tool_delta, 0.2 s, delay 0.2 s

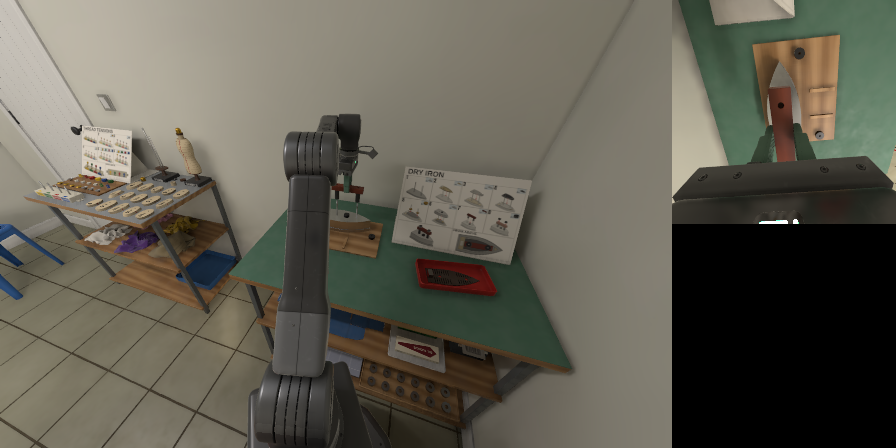R 45 406 784, -1 100 0, -29 0 -96, 25. Camera 603, 0 60 80, 100 0 0

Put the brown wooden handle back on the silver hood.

R500500505500500500475
